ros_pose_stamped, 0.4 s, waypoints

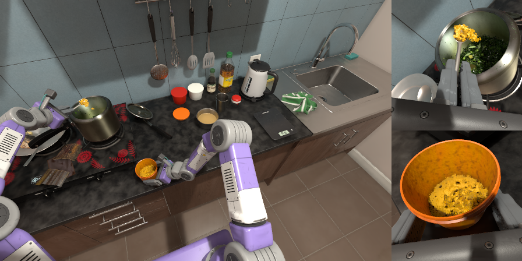R 506 25 844, 48 71 -52, 83 -56 0, 86. L 732 258 1134, 76 -29 -58, -63 -56 -54, 8. Camera 41 -28 1663, 60 -23 -77, -36 -93 0
right_pose: {position: {x: 0.5055, y: 0.0246, z: 0.8437}, orientation: {x: -0.769, y: -0.410, z: -0.434, w: 0.230}}
right_gripper: {position: 0.0864}
left_pose: {position: {x: 0.7316, y: 0.2581, z: 1.1341}, orientation: {x: -0.760, y: 0.461, z: -0.452, w: 0.081}}
left_gripper: {position: 0.0079}

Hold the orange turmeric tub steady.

right_pose: {position: {x: 0.5054, y: 0.0246, z: 0.8438}, orientation: {x: -0.768, y: -0.409, z: -0.434, w: 0.232}}
right_gripper: {position: 0.0767}
left_pose: {position: {x: 0.7299, y: 0.2574, z: 1.1306}, orientation: {x: -0.685, y: 0.527, z: -0.461, w: 0.200}}
left_gripper: {position: 0.0000}
